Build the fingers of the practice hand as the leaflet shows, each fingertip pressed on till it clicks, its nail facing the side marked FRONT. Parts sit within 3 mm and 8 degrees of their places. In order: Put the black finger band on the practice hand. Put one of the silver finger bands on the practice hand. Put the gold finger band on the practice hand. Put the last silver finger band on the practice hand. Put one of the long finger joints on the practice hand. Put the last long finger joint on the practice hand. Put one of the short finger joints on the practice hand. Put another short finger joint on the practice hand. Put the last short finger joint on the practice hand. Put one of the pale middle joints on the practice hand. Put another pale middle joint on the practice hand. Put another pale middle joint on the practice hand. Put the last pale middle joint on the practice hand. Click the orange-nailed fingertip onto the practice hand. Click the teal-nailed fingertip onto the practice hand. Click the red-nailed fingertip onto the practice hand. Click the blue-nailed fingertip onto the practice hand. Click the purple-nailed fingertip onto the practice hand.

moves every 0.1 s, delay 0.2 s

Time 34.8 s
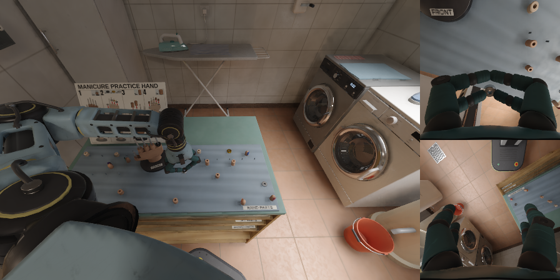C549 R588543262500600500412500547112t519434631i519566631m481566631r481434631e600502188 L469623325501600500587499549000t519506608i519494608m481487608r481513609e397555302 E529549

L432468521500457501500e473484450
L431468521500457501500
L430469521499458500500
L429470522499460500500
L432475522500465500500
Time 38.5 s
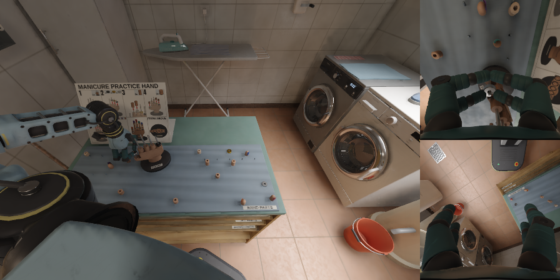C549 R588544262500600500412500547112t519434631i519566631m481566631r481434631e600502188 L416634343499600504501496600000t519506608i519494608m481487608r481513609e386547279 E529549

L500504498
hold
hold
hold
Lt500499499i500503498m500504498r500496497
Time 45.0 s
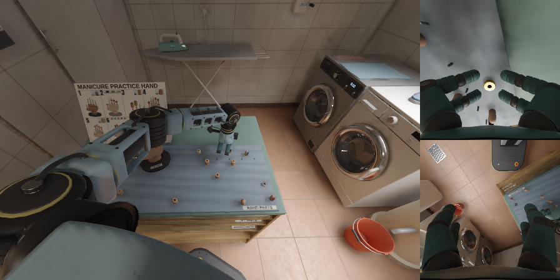C549 R587543262500600500412500547112t519434631i519566631m481566631r481434631e600502187 L518653365500600500529500596028t519522609i519478609m481479609r481521609e458575324 E529549

hold
hold
hold
hold
Lt500495500i500505500m500505500r500495500
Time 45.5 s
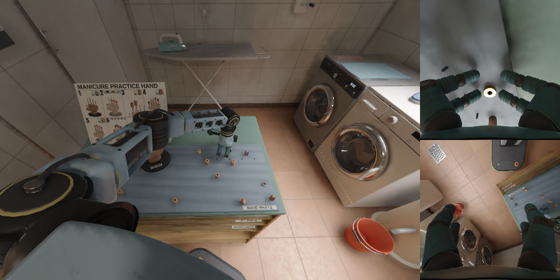C549 R587543262500600500412500547112t519434631i519566631m481566631r481434631e600502187 L518656365500600500529500596028t519522609i519478609m481479609r481521609e459576323 E529549

hold
Lt500495500i500505500
Lt500495500i500505500m500505500r500495500
Lt500495500i500505500m500505500
Lt500495500i500505500m500505500r500496500
Lt500495500i500505500m500499500r500501500
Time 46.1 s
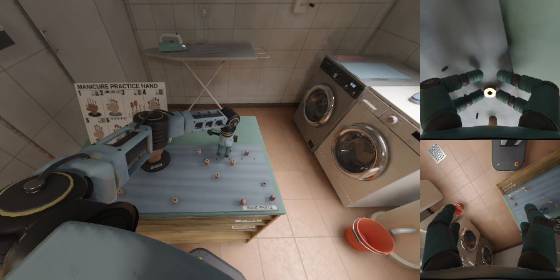C549 R587543262500600500412500547112t519434631i519566631m481566631r481434631e600502187 L518656365500600500529500596014t519515609i519484609m481484609r481516609e459576323 E529549

Lt500495500i500505500
Lt500495500i500505500r500501500
Lt500495500i500505500
L499500499t500496500i500505500
Lt500500499i500501499m500501499r500498499
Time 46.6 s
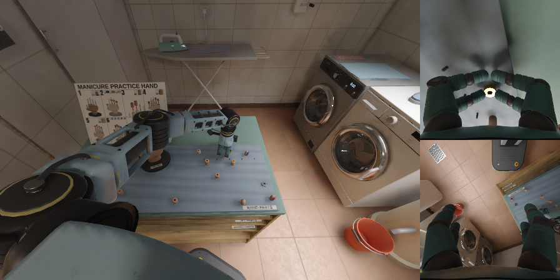C549 R587543262500600500412500547112t519434631i519566631m481566631r481434631e600502188 L518656365500600500529500596000t519507609i519492609m481485608r481516609e459576323 E529549

Lt500499498i500503497m500504498r500496498
hold
Lt500498499m500504499r500496499
Lt500498499i500503498m500504499r500496499
Lt500497498i500504497m500505498r500495498
Lt500497498i500505497m500506497r500494497
Lt500497498
Li500505497
hold
L499499499
L499495499
L499488499
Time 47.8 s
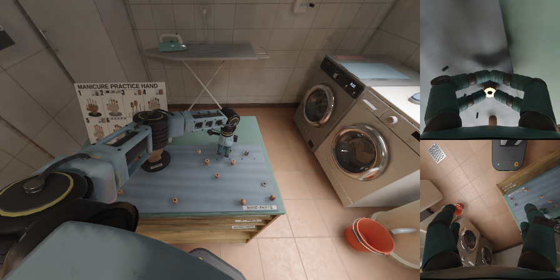C549 R587543262500600500412500547112t519434631i519566631m481566631r481434631e600502188 L518655366500600500529500596000t519506608i519494608m481486608r481514608e459576323 E529549

L499479500r500494496
L497470499
L494461498500499500500
L482456496500496500500
L465454493500493500500
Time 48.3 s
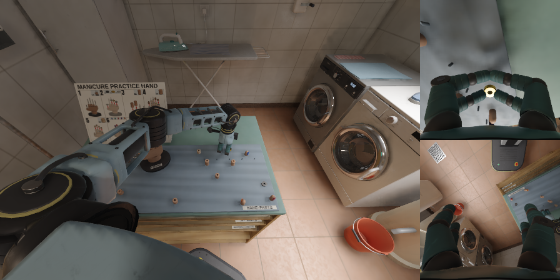C549 R587543262500600500412500547112t519434631i519566631m481566631r481434631e600502187 L518649365500600500529500596000t519506608i519494608m481486608r481514609e455573325 E529549

L447457490499489500500
L434461487499486500500t500496498r500495498
L427465485499483500500i500506497
L425467485499481501500m500501500
L424469484499480501500t500496498i500506496m500501500
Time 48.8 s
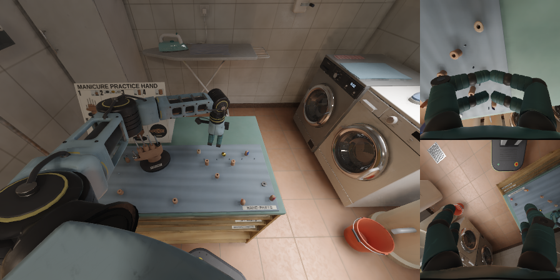C549 R587543262500600500412500547112t519434631i519566631m481566631r481434631e600502187 L501631362501600501516499599000t519505608i519494608m481492605r481508605e431565324 E529549

L425469484498479501500m500502500
L424469484498479501500t500495497i500507496r500499500
L424468484498479500500
L424468484499480500500
L424468484499481501500
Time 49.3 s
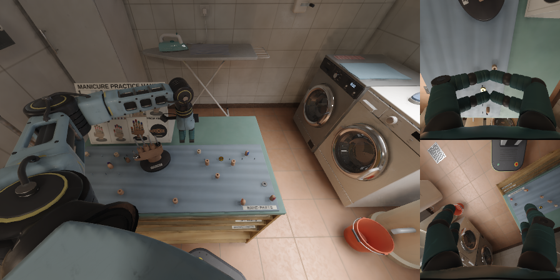C549 R587543262500600500412500547112t519434631i519566631m481566631r481434631e600502188 L471619356500600501488499599000t519505609i519494609m481493605r481507606e405557310 E529549

L427472484499484501500
L433477486499487501500
L445487489499490500500
L461498492
L476504495499496501500
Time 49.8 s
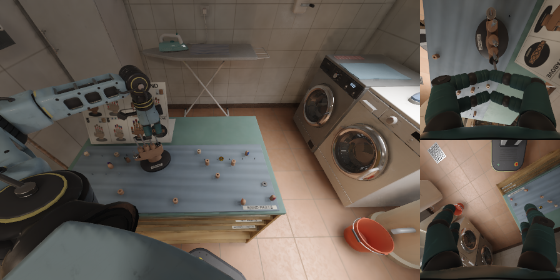C549 R588543262500600500412500547112t519434631i519566631m481566631r481434631e600502188 L442607350501600501465500594000t519505609i519494609m481493606r481507606e390549291 E529549

L488505497
L495502498500499501500
hold
hold
hold
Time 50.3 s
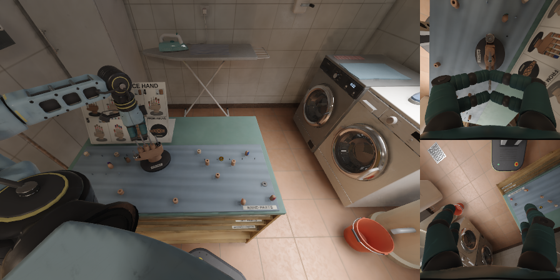C549 R588543262500600499412500547112t519434631i519566631m481566631r481434631e600502188 L434608348500600500461500592000t519505609i519494609m481493606r481507606e388548287 E529549

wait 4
L501500499
hold
hold
L501499498
hold
hold
hold
